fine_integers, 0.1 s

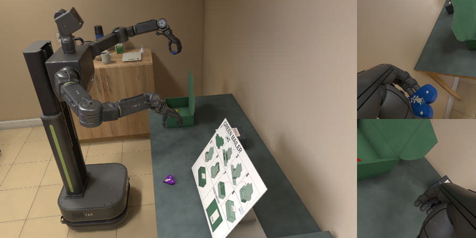R 565 -264 884, 0 0 -100, 95 33 0, 64, tips 12 1 104, 18 77 106, 3 78 106, -10 78 102, -22 76 91. L 621 433 1036, 0 0 -100, -85 53 0, 43, tips 13 -11 105, 18 -66 105, 3 -68 105, -11 -60 102, -23 -62 92. Base. Camera 546 -1456 1662, 4 85 -53, 100 -6 -3
56480,-26431,88371,-18212,-25574,-64,6410,1236,87,10439,1771,7728,10554,331,7786,10555,-1025,7762,10178,-2239,7601,9126,62136,43317,103628,15210,-27453,-18,4341,1302,-1091,10450,1798,-6601,10531,343,-6782,10521,-1086,-6018,10207,-2300,-6188,9169,0,0,0

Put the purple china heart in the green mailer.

55865,-33443,87711,-20887,-23439,-54,6425,1213,138,10436,1767,7746,10552,335,7805,10556,-1021,7781,10177,-2275,7946,8986,62138,43322,103629,15214,-27453,-20,2838,1441,-2899,10149,1691,-5487,10413,318,-6084,10410,-1085,-6015,10207,-2301,-6172,9169,19,-12,-2
